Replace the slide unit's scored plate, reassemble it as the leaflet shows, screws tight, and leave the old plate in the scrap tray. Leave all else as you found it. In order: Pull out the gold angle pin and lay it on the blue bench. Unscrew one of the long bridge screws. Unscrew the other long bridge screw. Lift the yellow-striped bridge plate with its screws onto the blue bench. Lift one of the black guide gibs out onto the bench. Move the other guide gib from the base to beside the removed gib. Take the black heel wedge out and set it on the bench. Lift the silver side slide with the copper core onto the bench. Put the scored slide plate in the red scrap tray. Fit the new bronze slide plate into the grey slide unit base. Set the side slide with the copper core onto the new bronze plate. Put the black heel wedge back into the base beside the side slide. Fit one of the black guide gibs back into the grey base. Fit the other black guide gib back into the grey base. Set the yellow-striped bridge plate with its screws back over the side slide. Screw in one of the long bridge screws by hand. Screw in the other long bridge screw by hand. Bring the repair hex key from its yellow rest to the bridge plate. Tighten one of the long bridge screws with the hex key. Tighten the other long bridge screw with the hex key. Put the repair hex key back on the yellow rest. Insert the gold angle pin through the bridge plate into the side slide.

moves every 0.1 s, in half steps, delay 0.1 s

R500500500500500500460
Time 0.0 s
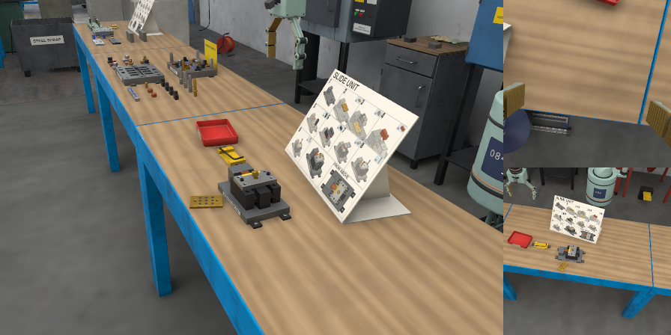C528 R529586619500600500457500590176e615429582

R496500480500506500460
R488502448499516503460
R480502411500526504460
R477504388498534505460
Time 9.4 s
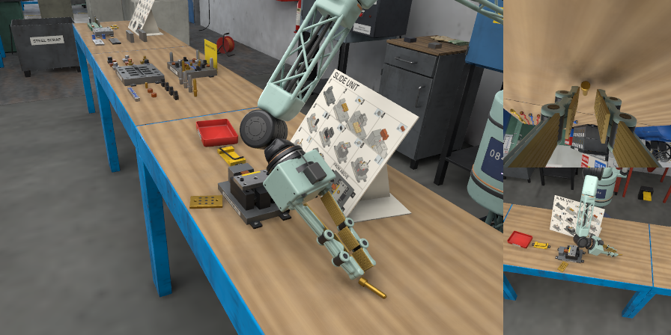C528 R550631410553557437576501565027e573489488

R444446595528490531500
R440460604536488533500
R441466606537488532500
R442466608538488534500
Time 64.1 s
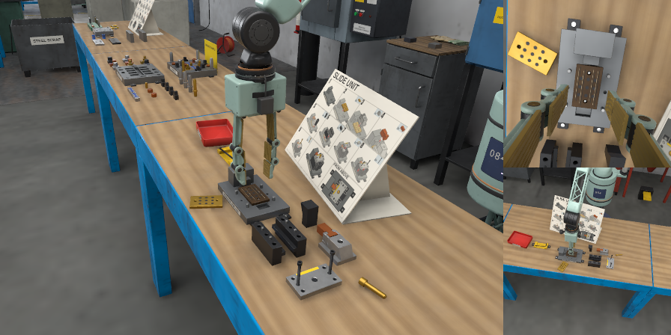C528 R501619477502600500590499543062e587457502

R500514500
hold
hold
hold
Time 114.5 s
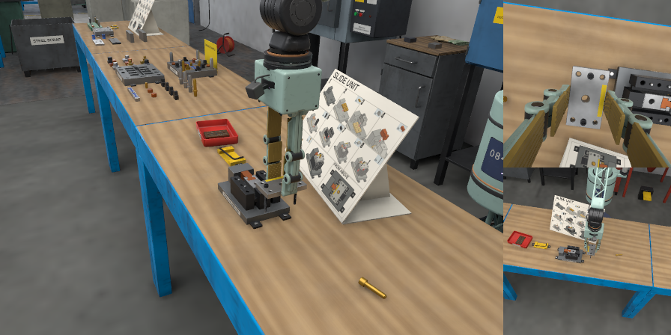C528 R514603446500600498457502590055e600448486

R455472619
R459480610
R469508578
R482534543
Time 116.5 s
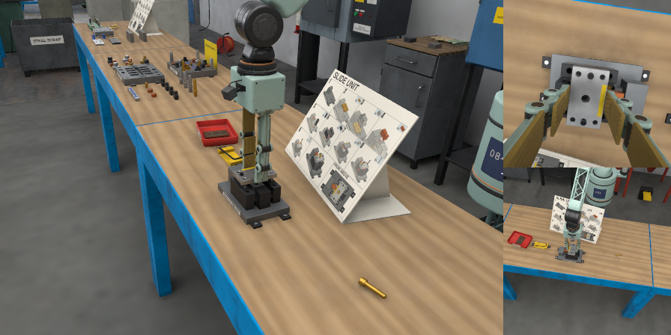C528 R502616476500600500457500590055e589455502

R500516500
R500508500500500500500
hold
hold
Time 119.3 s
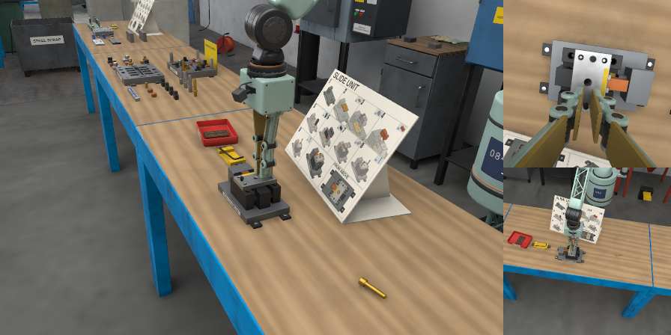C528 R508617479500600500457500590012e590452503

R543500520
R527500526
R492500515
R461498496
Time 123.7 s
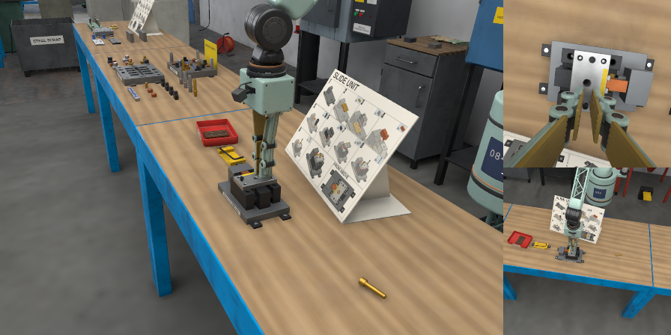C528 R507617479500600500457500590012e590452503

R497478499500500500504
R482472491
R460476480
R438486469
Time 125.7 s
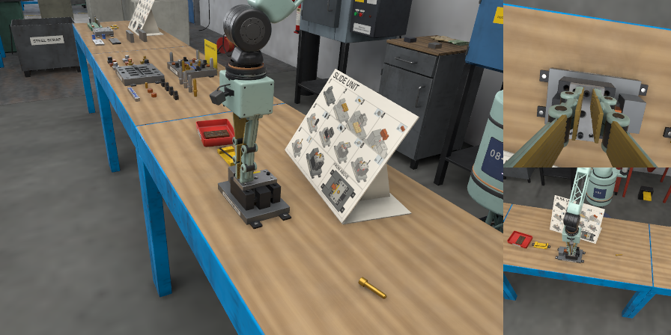C528 R494617473499600499457500590013e585460500

R493498479
R527500495
R546500514
R537500523
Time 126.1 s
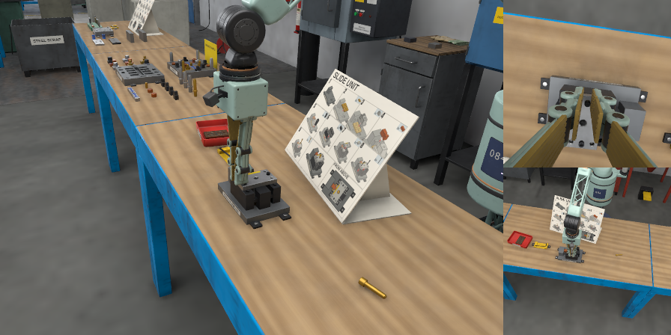C528 R493617472499600500457499590013e584463499

R512498523
R475500504
R453500484
R465502476
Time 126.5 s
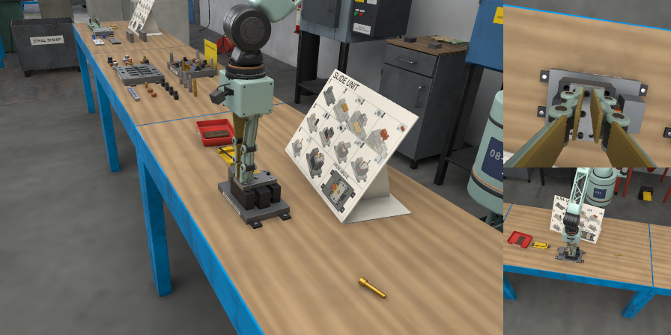C528 R494617473500600499457501590013e585460500

R495500478
R529498496
R546500514
R537500523
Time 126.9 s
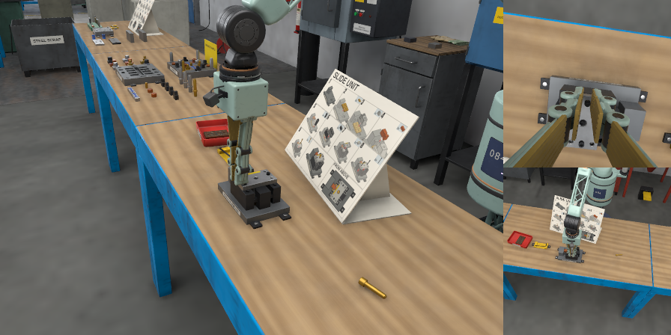C528 R493617472499600500457499590013e584463499

R507500521
R472500503
R454498486
R465500476
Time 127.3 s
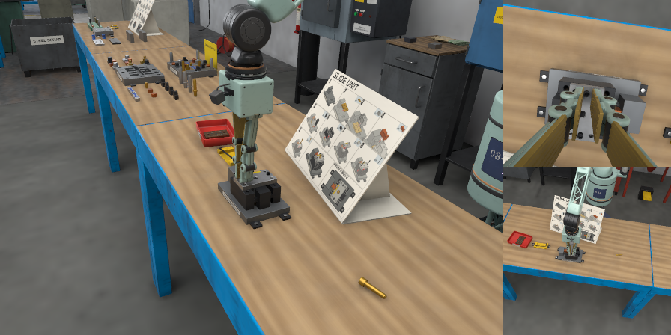C528 R494617473499600499457500590013e585460500

R493504479
R529502496
R547502516
R535504524
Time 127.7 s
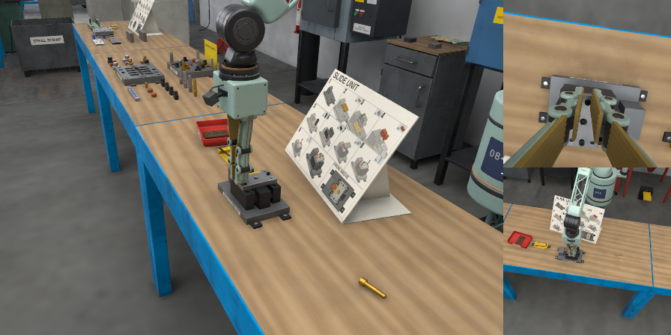C528 R493617472500600500457500590013e584463499

R509504520
R472502503
R453500484
R462502475
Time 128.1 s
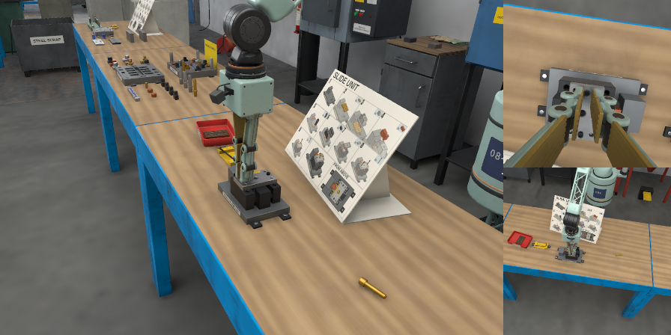C528 R494616473500600499457501590012e585460500

R493504479
R529502496
R546502514
R535502524
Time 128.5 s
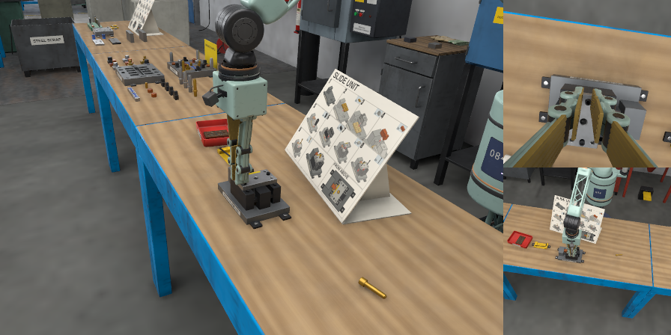C528 R493617472500600500457500590013e584463499

R509500520
R472502503
R453500484
R465504476
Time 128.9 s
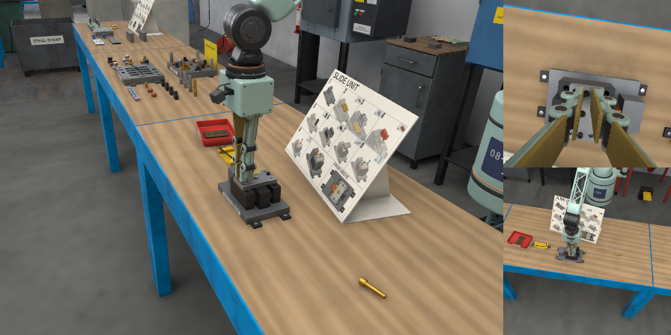C528 R494617473499600499457500590013e585460500

R493502479
R529500496
R548500513
R537500523
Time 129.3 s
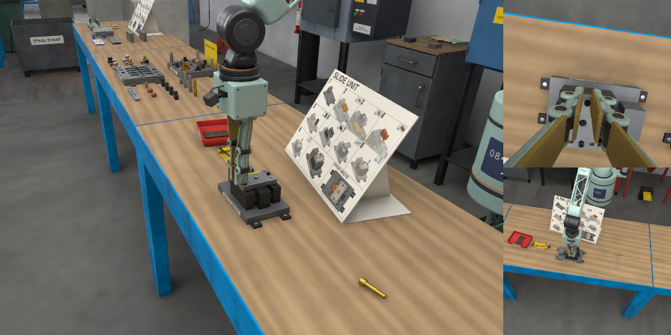C528 R493617471499600500457499590013e584463499

R508504523
R472502503
R454500486
R463502481
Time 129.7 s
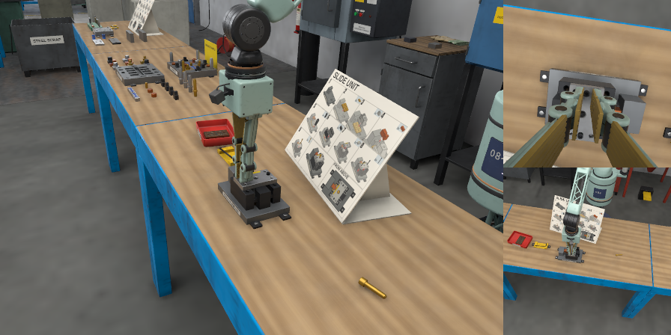C528 R494617473499600499457500590013e585460500

R486500487
R498500492
hold
hold
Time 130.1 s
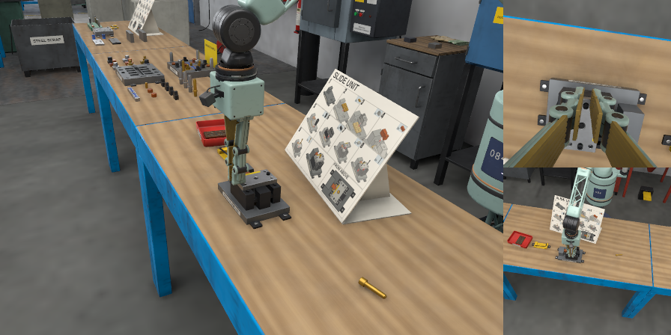C528 R490617471500600500457500590012e583464499

hold
R500488500
R499476503500502500514
R499458514500510500500
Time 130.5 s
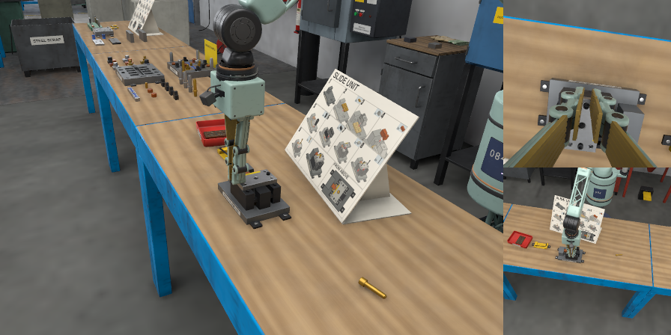C528 R491616471499600500457500590012e583464499

R495454530502522499500
R490470562506540494500
R483498593509554491500
R479520613511564487500
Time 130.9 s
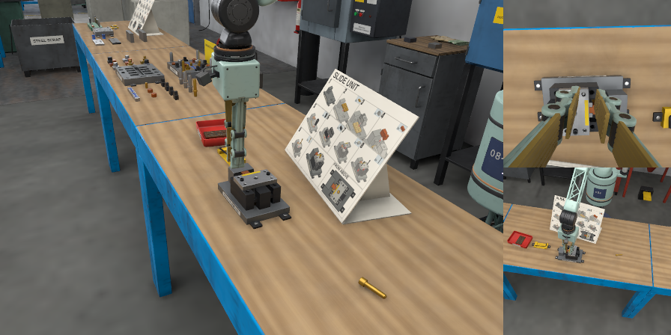C528 R489608479501600502477498597026e585460502

R481522619512566489500
R480524619515568490500
R480526619516568492500
R479524618519566492500
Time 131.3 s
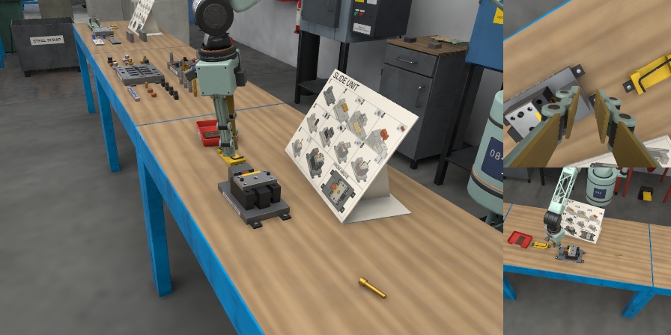C528 R485613504511599507525490596026e577469514

R481524619520566494500
R480524619522566495500
R480526617523564497500
R484536594521554498500
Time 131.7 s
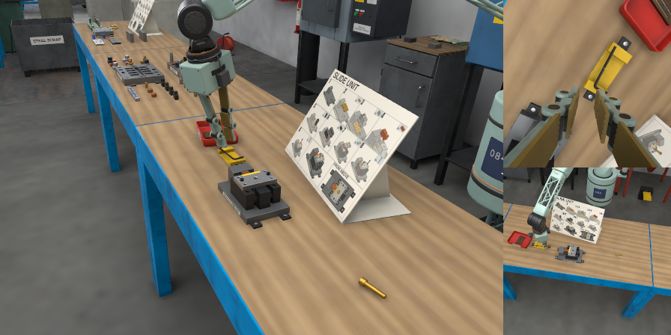C528 R480617529521597512566477571026e569481526

R489544569517540498500
R492546536512524498500
R497538515508512498500
R500522500
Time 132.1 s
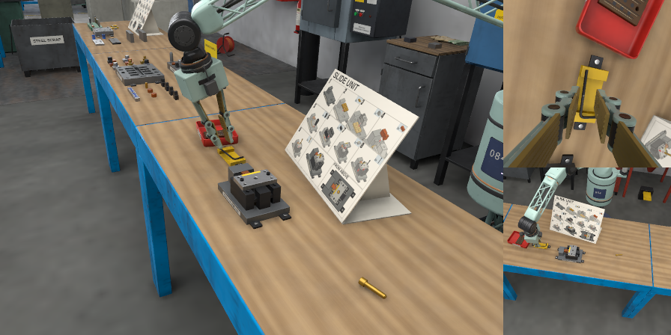C528 R478626541527595514582470549026e563494533

hold
hold
R500500500
R500502500501498502488
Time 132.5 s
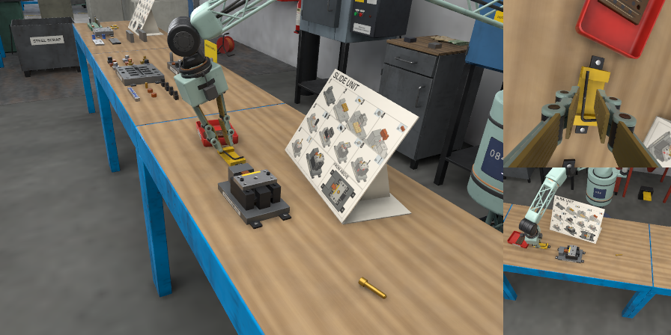C528 R478627541527595515582469548026e562497533

R504510498
R504520495500496500500
R505526497
R506526499
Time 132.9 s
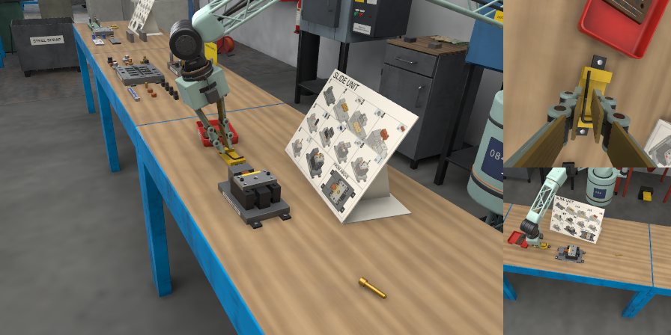C528 R478630541526595516581469550014e562497532

R505522502
R504518503
R504510503
hold
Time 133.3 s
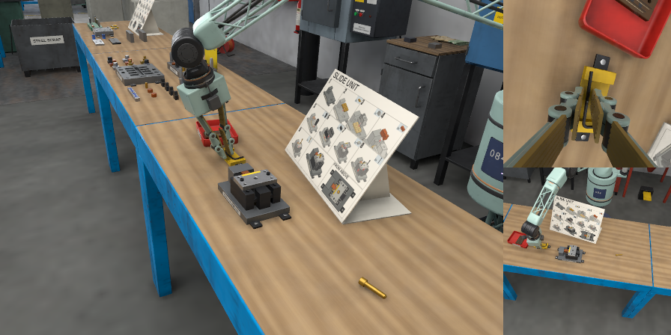C528 R480635541526595516581469550014e561499532

hold
hold
R500500500500500500486
hold
hold
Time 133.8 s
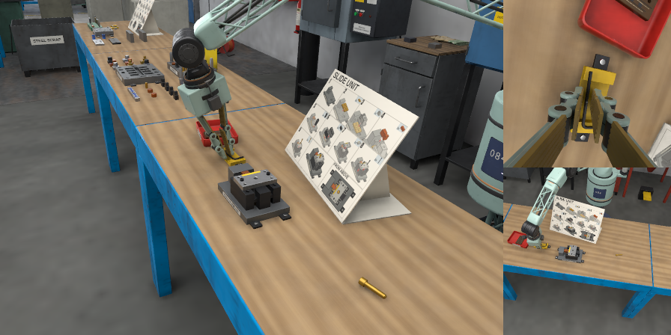C528 R480635541526595516581469550013e562498532

hold
hold
hold
R500490500
R501474497498498501500
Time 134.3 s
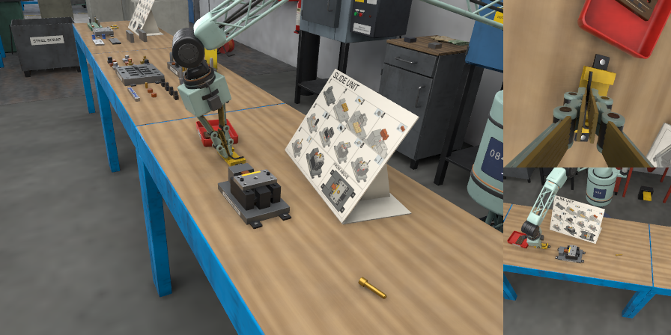C528 R480635541526595516581469550004e562498532

R502448487488490499500
R508432473476482497500
R515432447459468495500
R521448425446458492500
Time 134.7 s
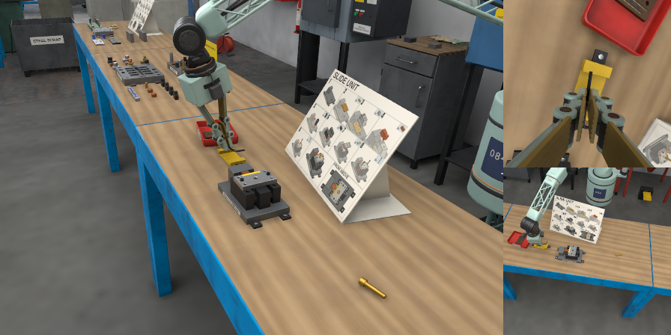C528 R481625538525596511577473558004e564491533

R525458410437452493500
R526462407432452495500
R526460407428452502500
R524462408426454505500
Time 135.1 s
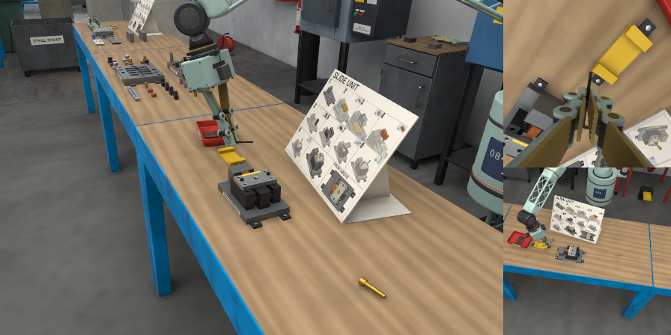C528 R486616521530594484551499586004e567484537

R526464407426456510500
R526466407424460515500
R527466406424462520500
R526466409425466524500
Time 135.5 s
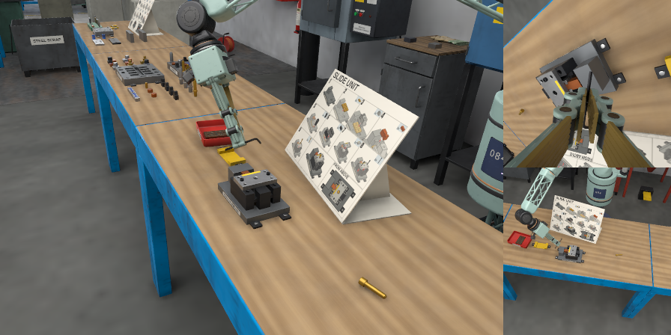C528 R491608502534581451519545587004e567484541

R526474409425470529500
R524482417427476529500
R516510441443486521500
R509538466463494511500
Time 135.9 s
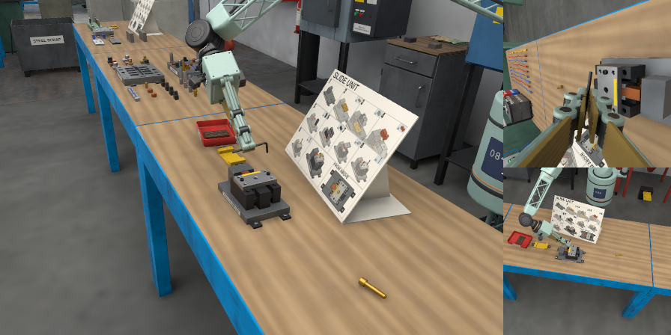C528 R497603483535557425488582556004e565488543

R502540487479498502500
R501528497
R500512500
hold
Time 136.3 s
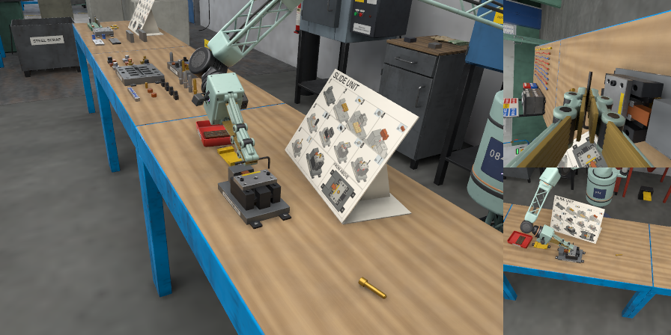C528 R498609479535544417483590540004e561499545

R500500500
R501498502503500501500
hold
R500500500
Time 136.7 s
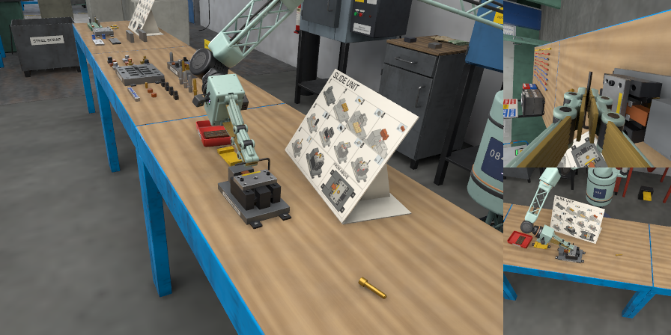C528 R498610479535544417483590541004e561499545

hold
R499506498496500500500
R497510499493502499500
R497510499
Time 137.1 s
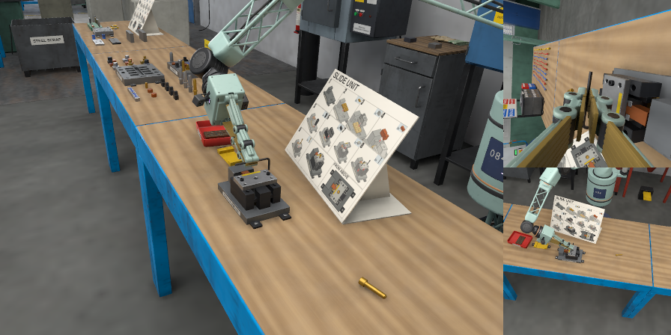C528 R498610479535545417482590541004e561499545

R500506500
R500506500
R500506500
R500506500
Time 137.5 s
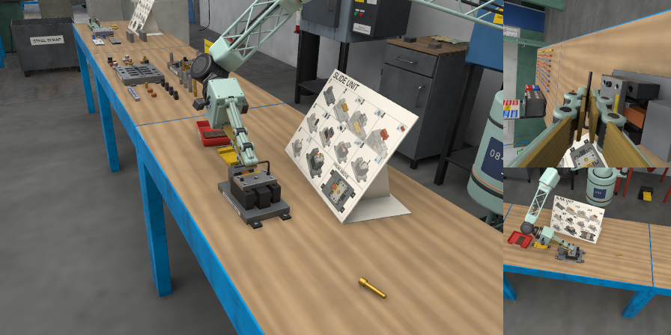C528 R498612478534542416483591539004e561502546

R500506500
R500504500
hold
hold
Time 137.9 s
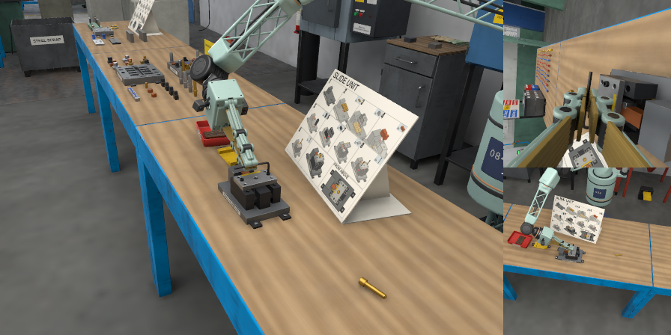C528 R498613479534542416484591539004e560502546

R500502500498500501510
hold
hold
hold
hold
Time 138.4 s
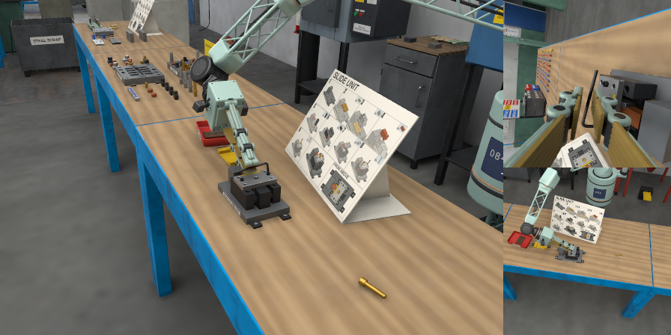C528 R498613479534542416483591538016e560503546

hold
R497494511
R492488520505500502506
R490484515530498505500
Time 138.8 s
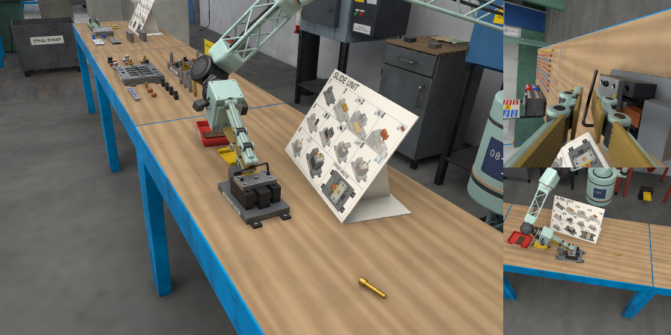C528 R497612480534542416483591538016e560503546

R491482500558496508500
R493480486575494514500
R490482481581494520500
R490486476582494527500
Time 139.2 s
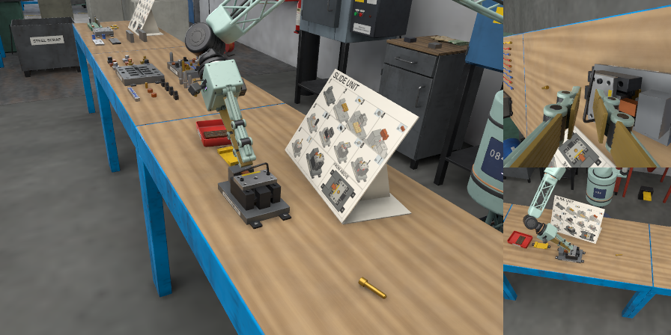C528 R495609480532572438477569568022e566487537

R492488472579494533500
R492488472572494539500
R494494476562494540500
R497500481552494538500
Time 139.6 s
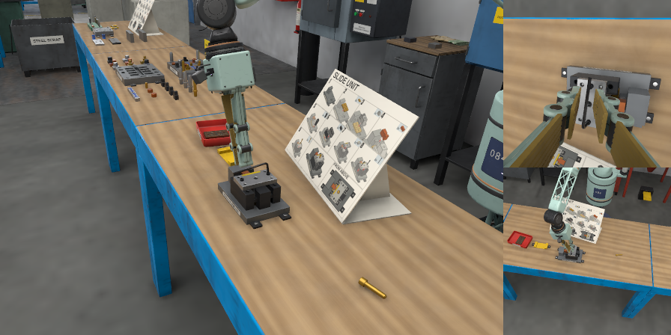C528 R494607475514597481465523591022e579465514

R498502488534496525500
hold
R498500501506498503500
hold
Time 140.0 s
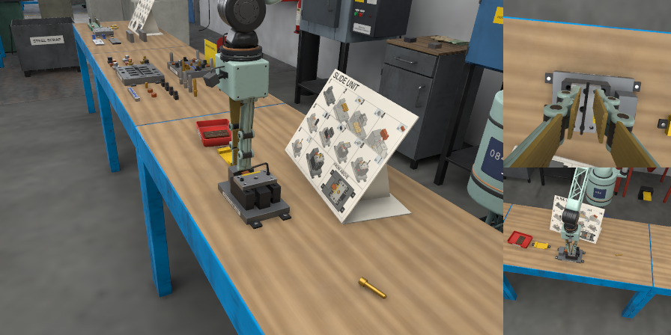C528 R493608473500600499461501592022e587457501

hold
R501512497
R501524497503498501500
R501530497
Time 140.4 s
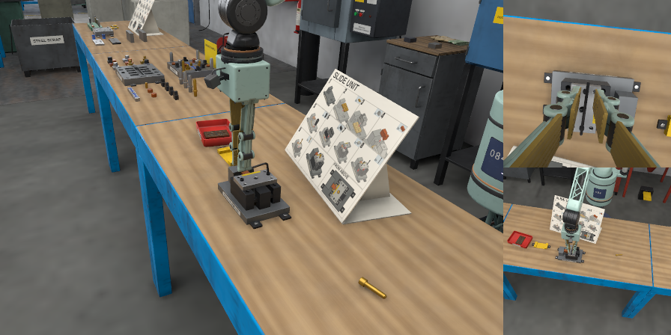C528 R493609473500600500460500592022e587457501

R501526497
R500514500
hold
hold
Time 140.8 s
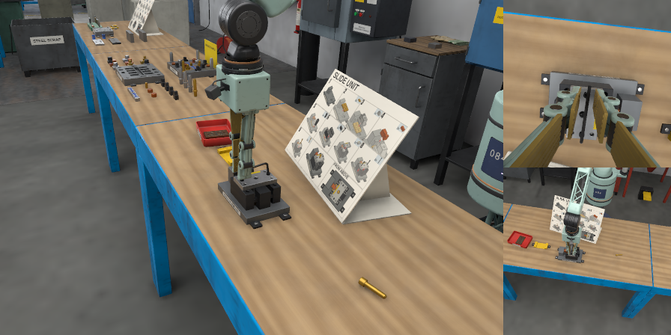C528 R494614473500600501460499591022e586460499

hold
R500500500500500500478
hold
hold
hold
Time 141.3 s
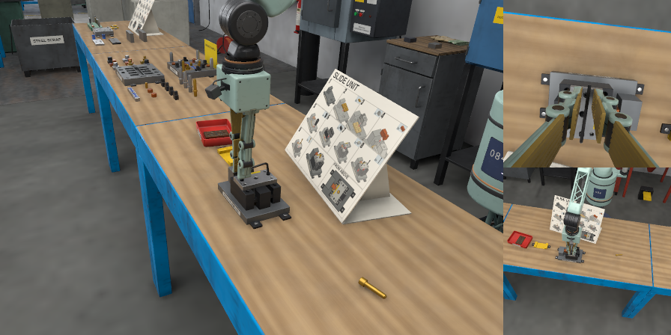C528 R494613473500600501460499591012e586460500

hold
hold
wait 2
R493500522500534500500
R489500544500570500500
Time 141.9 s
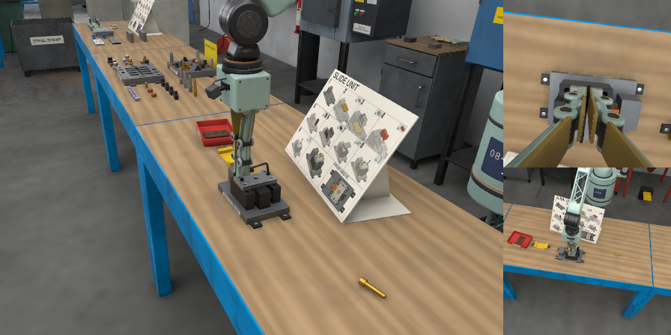C528 R493613473499600501461499592003e586460500

R493500556498584501500
R502502555500584500500
R510502553504582498500
R517502550505580497500
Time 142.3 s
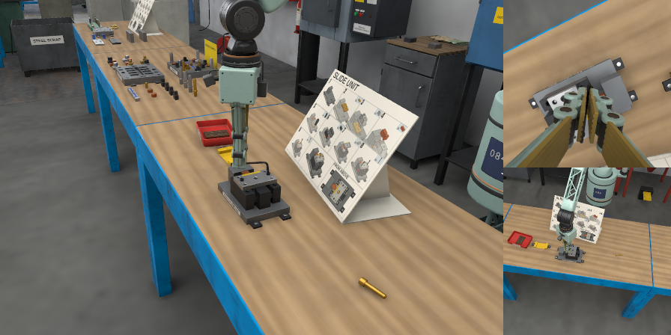C528 R492613484499600499521502598003e585458506

R524502546504578495500
R531502542503578496500
R536502538502576495500
R539502531503574494500
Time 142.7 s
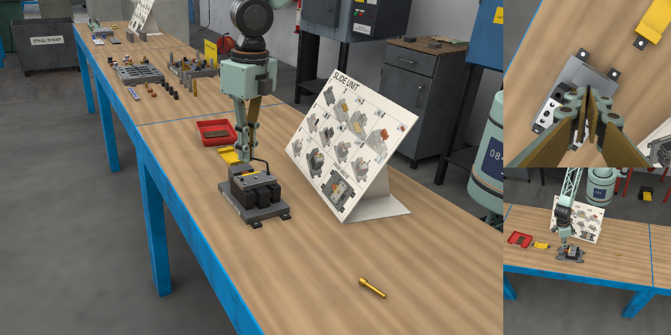C528 R497613493497600499570503571004e587453511

R543502525502570492500
R544502520500568491500
R544504515498566492500
R543504509499562494500
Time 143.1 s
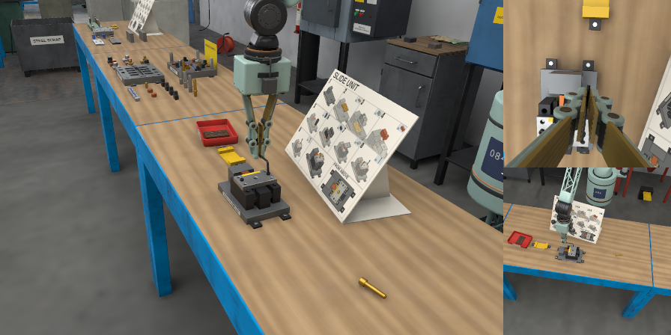C528 R505613498497600500596503529004e591448514

R543504504501558493500
R541504501500556491500
R539504497498552492500
R536504495497546495500
